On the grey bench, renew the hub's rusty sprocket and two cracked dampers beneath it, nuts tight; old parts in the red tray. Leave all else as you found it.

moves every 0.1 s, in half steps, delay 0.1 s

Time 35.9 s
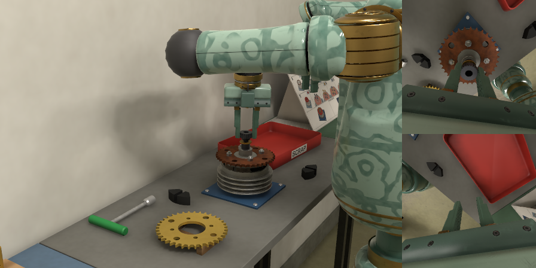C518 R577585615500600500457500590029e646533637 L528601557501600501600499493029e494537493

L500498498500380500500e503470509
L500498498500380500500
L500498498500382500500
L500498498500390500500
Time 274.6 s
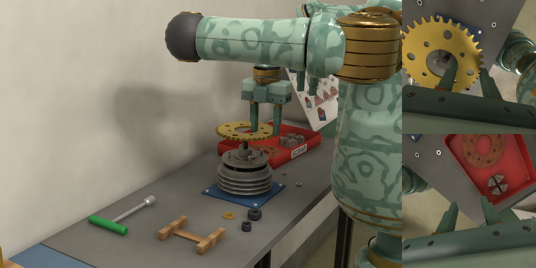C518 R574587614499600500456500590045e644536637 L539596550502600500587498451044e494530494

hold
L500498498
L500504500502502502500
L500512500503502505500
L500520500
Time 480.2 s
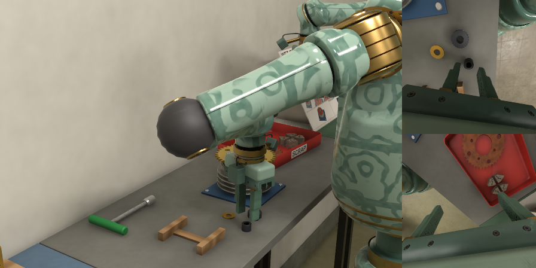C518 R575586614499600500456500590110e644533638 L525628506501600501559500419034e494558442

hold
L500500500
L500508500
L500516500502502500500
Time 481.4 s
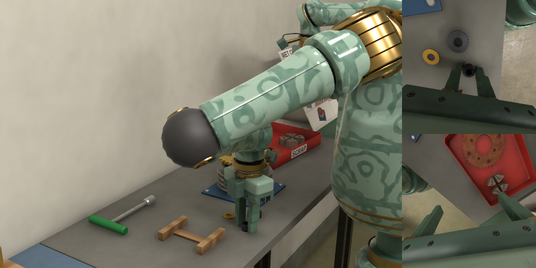C518 R575586614499600500456500590110e644533638 L525636506501600502558501419019e495562441

hold
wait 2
L502480500
L501456504
L501430529e478464535
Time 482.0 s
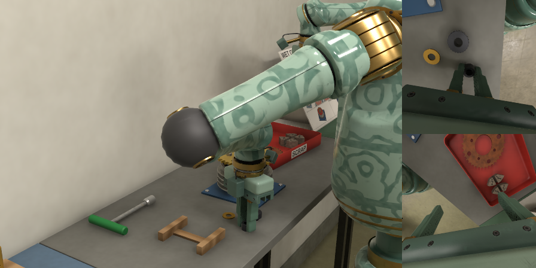C518 R575586614499600500456500590110e644533638 L525634506501600502558501419020e495561441

L505414558
L504408584
L506408596
L505412602
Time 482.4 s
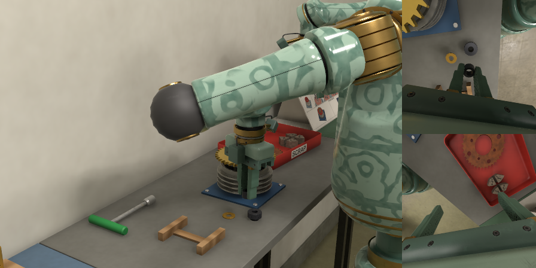C518 R575586614499600500456500590110e644533638 L526617516500600502558501419020e490552453

L507414605
L507418607
L506424609
L507442605
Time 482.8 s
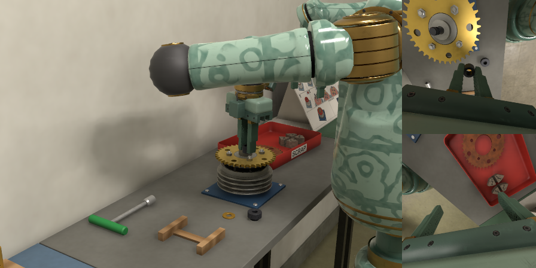C518 R575586614499600500456500590110e644533638 L527599538501600501558500419020e488540476

L507464590
L503494553
L499518518
L498526498
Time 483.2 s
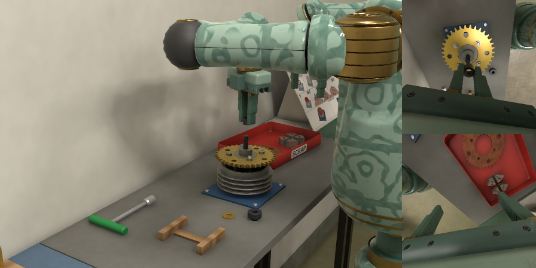C518 R575586614499600500456500590110e644533638 L529591556501600501558500419020e493534493

L499518496
hold
L502502500
hold
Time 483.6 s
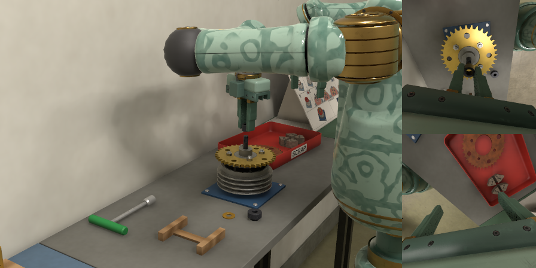C518 R575586614499600500456500590110e644533638 L528595557501600501558501419020e493537492

hold
hold
L500502500
L498506500
L500510500
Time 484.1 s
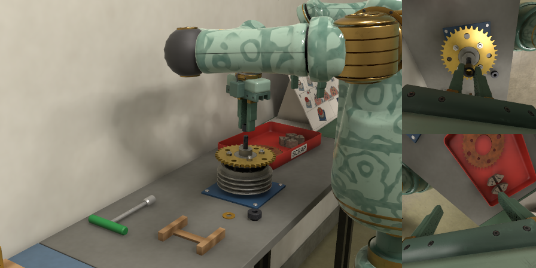C518 R575586614499600500456500590110e644533638 L528595557501600501558501419020e493537492

L500512498
L500510498
L500510500
L500510500
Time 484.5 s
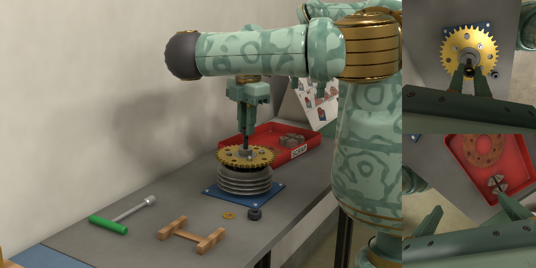C518 R575586614499600500456500590110e644533638 L528598557501600501558501419020e493539492

L500510500
L500510498e502516498
L500512498
L500512498
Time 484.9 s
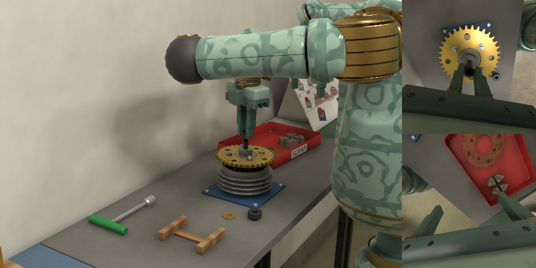C518 R575586614499600500456500590110e644533638 L528600557501600501558501419020e494541492

L500510500
L500510500
L500510498
L500510498
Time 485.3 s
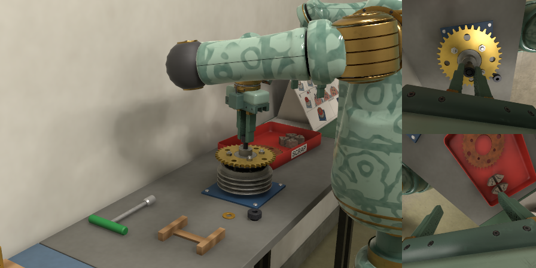C518 R575586614499600500456500590110e644533638 L528603557501600501558501419020e494543492

L500496500
hold
hold
hold
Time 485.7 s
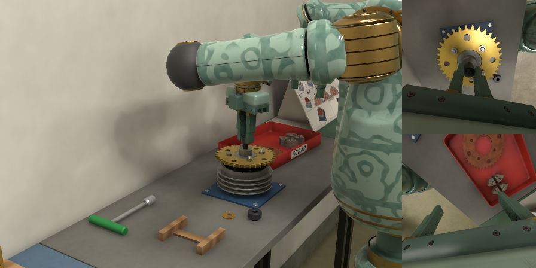C518 R575586614499600500456500590110e644533638 L528603557501600501558501419020e494543492

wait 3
L502500498
hold
L502500500
L500498502
hold
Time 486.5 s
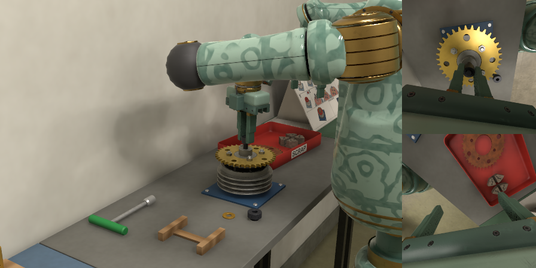C518 R575586614499600500456500590110e644533638 L528603557501600501558501419020e494543492

L498500500
L498500500500500500500
L496500497
hold
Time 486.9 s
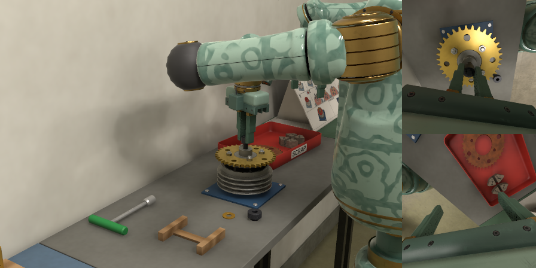C518 R575586614499600500456500590110e644533638 L528603557501600501558500419020e494543492

L499500496
hold
L501500496
hold
L502500498
hold
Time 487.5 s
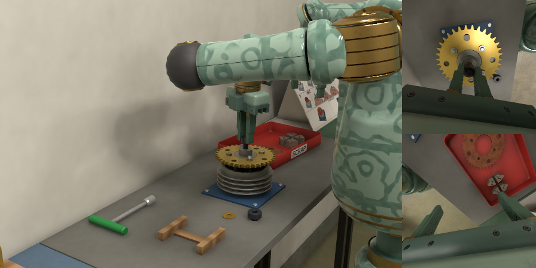C518 R575586614499600500456500590110e644533638 L528603557501600502558501419020e494543492

L502500500
L500500500
L498504498
L498508498
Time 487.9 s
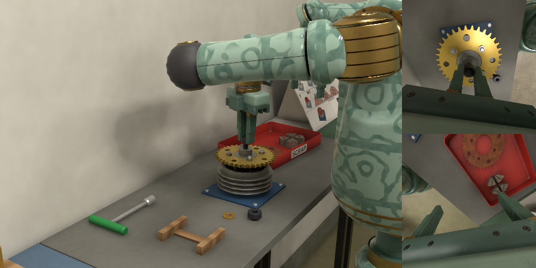C518 R575586614499600500456500590110e644533638 L528603557501600501558500419020e494543492

L500510498
L500510498
L500510498
L500512498
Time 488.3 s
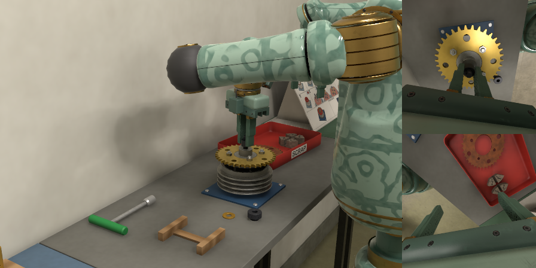C518 R575586614499600500456500590110e644533638 L528605557501600501558501419020e494545492

L500510498
hold
hold
L500500498
L500500498500500500514
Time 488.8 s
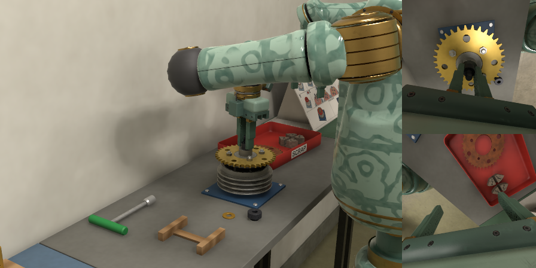C518 R575586614499600500456500590110e644533638 L528607557501600501558501419020e495546492

hold
L500498500
L500498500
L500494500
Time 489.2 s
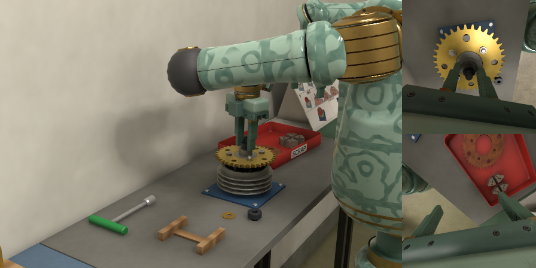C518 R575586614499600500456500590110e644533638 L528607557501600501558501419034e495546492

L500472500
L500448500
L502436500
L499442492500498500508
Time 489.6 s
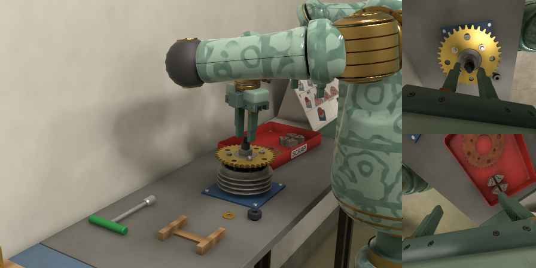C518 R575586614499600500456500590110e644533638 L528600557501600501558501419034e494542492

L488476460500490500500
L476518425498482500500
L469554406498478500500
L468572399500476500500e483552398
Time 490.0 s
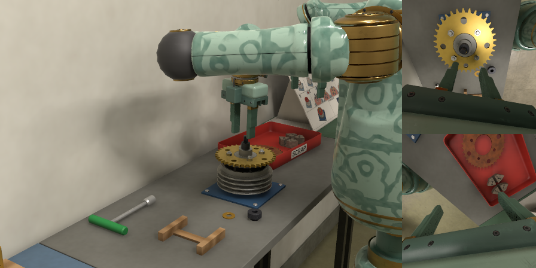C518 R575586614499600500456500590110e644533638 L525598547500600501565501424042e490537485

L469584404500476500500
L473590408500476500500
L476590423500476500500
L482584440500478500500
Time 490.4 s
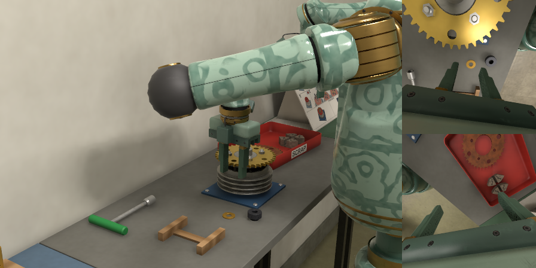C518 R575586614499600500456500590110e644533638 L518616527501600502578501437042e488548463

L489564466498486500500
L498544488
L500528500
L500516502
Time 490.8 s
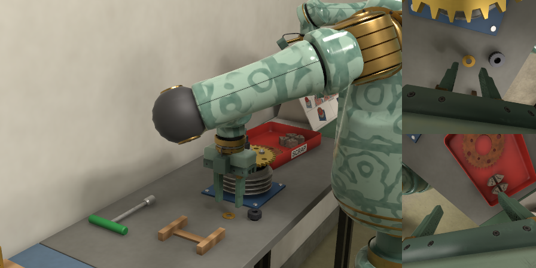C518 R575586614499600500456500590110e644533638 L516629521501600501583500444042e491556454

hold
hold
hold
L502508502
L504516503502500502500
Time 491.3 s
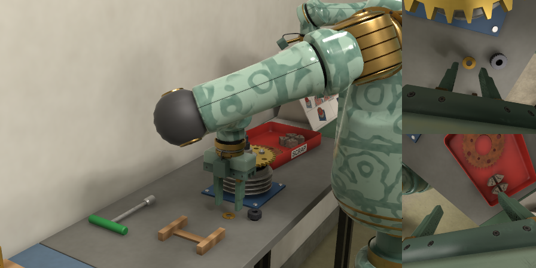C518 R575586614499600500456500590110e644533638 L516630521501600501583500444042e491557454

L502524502
L500526500
L500522500
L502512500
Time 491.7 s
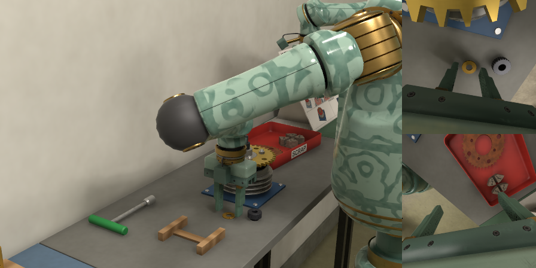C518 R575586614499600500456500590110e644533638 L516635522500600502583501444042e492560455

hold
L500500498500500500483
hold
hold
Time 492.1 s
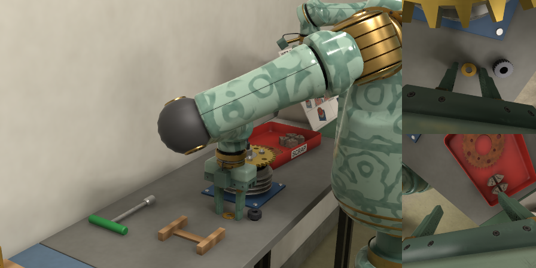C518 R575586614499600500456500590110e644533638 L516636522500600502583501444040e493561455

hold
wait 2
L500480500
L502456502
L506430515
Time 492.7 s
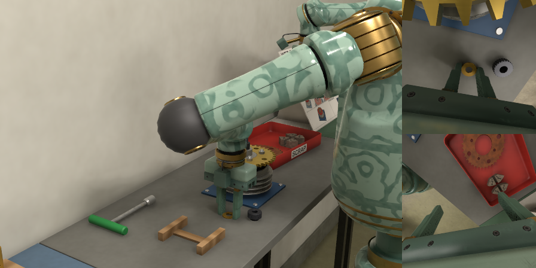C518 R575586614499600500456500590110e644533638 L516635522500600502583501444029e492560455

L510412528
L516404547
L520406560
L525408571
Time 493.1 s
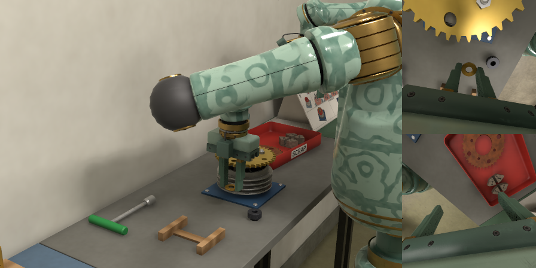C518 R575586614499600500456500590110e644533638 L518620526500600502583501444029e489551461

L526412575
L527418580
L529426582
L527444580
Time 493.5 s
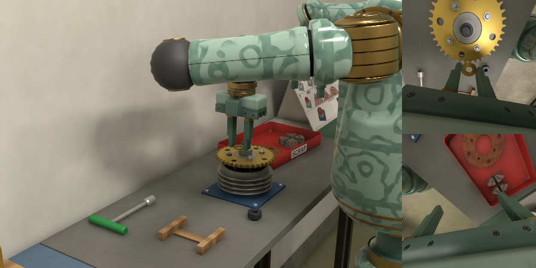C518 R575586614499600500456500590110e644533638 L523601541500600501583501444029e489538479

L523468571
L513498541
L504520513
L500524498
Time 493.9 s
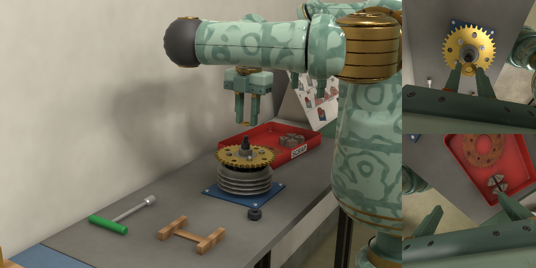C518 R575586614499600500456500590110e644533638 L529592557500600501583500444029e493533493

L500518498
hold
hold
L500500498
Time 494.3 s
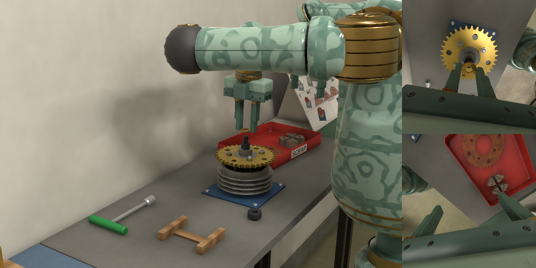C518 R575586614499600500456500590110e644533638 L528596557500600501583501444029e493536493

hold
hold
hold
L502500500
L500504500500500498500
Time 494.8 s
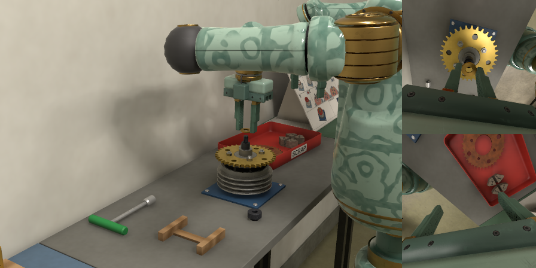C518 R575586614499600500456500590110e644533638 L528596557500600501583501444029e493536493

L500508500
L500510500
L500510500e502516500
L500510498
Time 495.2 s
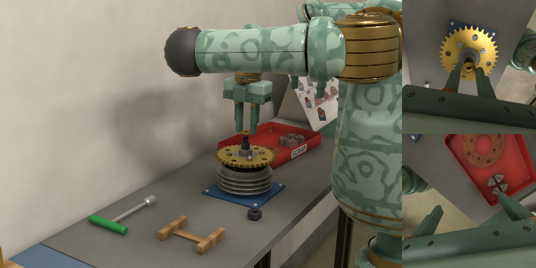C518 R575586614499600500456500590110e644533638 L529598557501600501583500444029e493537492

L500510498
L500510498
L500510500
L500510500
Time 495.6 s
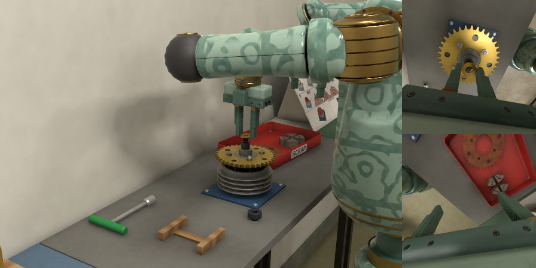C518 R575586614499600500456500590110e644533638 L528600557501600501583500444029e494540492

L502510500
L502510498
L500510498
L500510498
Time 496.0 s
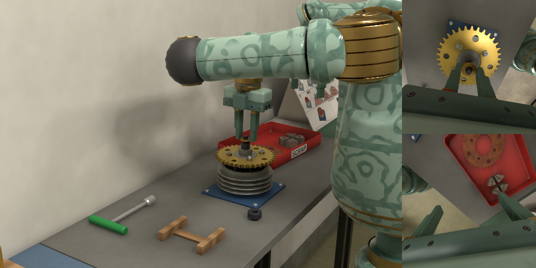C518 R575586614499600500456500590110e644533638 L529602557501600501583500444029e494541492

L500508500
hold
L500500500
hold
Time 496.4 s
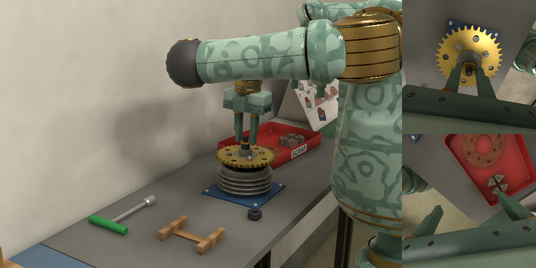C518 R575586614499600500456500590110e644533638 L528604557501600502583500444029e494542492

hold
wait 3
L502500498498500500513
hold
hold
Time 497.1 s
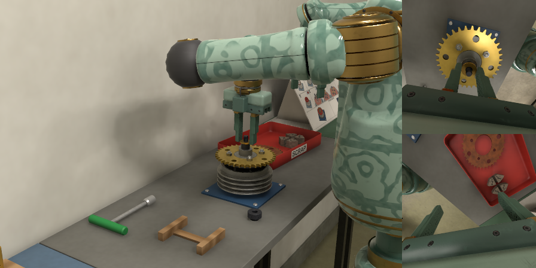C518 R575586614499600500456500590110e644533638 L528604557501600501583500444029e494542492

L500498500
L500494500
L500478500
L500460500
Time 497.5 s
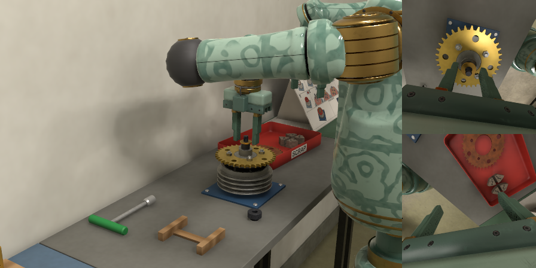C518 R575586614499600500456500590110e644533638 L529603557501600501583499444042e494542493

L500450498
L501454492
L505484458
L507516420
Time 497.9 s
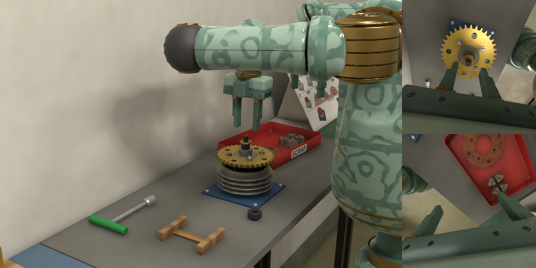C518 R575586614499600500456500590110e644533638 L529594556501600501583500444042e493535492

L509548398
L510568392500500500500
L511582394e490564411
L510586402
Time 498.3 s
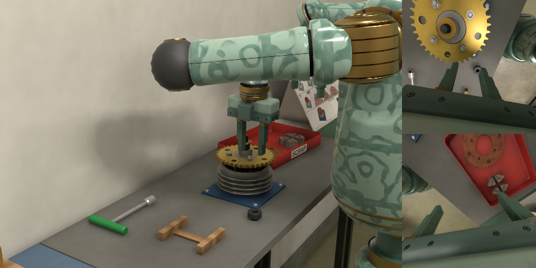C518 R575586614499600500456500590110e644533638 L530605535501600501583500444042e489540477

L508586418
L507582436
L504564462
L502542486
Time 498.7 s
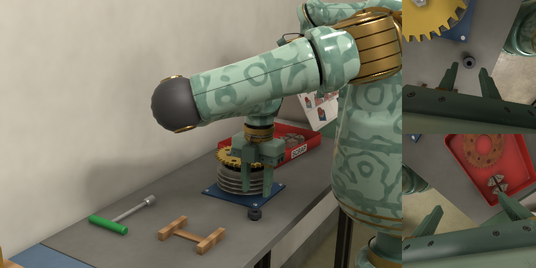C518 R575586614499600500456500590110e644533638 L532623519501600501583500444042e490554461

L500526498
L500516502
L500508500
hold
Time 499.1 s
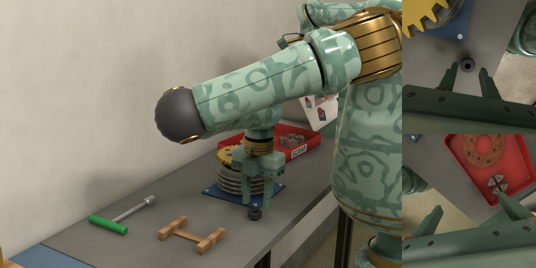C518 R575586614499600500456500590110e644533638 L532628518501600501583500444042e491558459

hold
hold
L498506500
L496516499500498500500
L496524499
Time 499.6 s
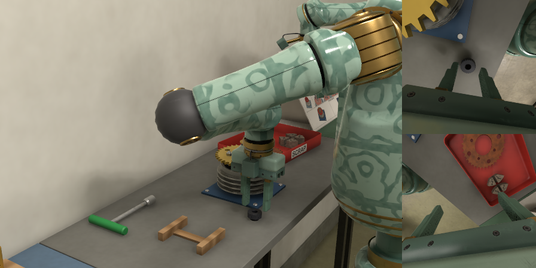C518 R575586614499600500456500590110e644533638 L531629518501600501583500444042e491558459

L498528500
L500522500
L502514500
hold
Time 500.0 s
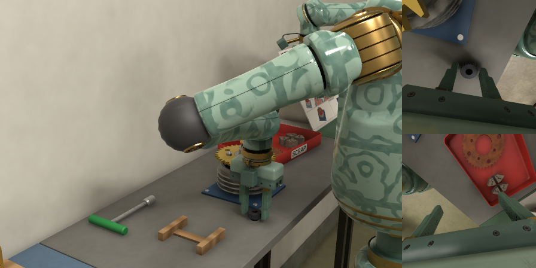C518 R575586614499600500456500590110e644533638 L531634518501600501583500444042e493561458

L500502500502500500482
hold
L500498498
hold
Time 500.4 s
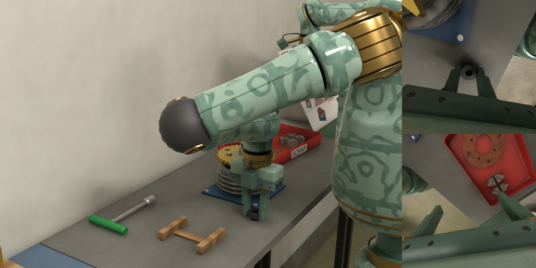C518 R575586614499600500456500590110e644533638 L531635518501600502583500444030e493562458

hold
hold
L500478500
L501456504500492500500
L498434522500452500500
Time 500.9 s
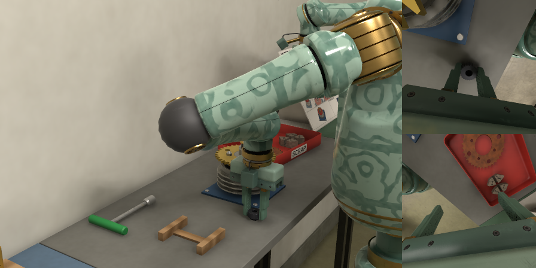C518 R575586614499600500456500590110e644533638 L531635518501600502583500444030e493561458

L497418542498410500500
L496410560498390500500
L496408572500384500500
L495410576500384500500
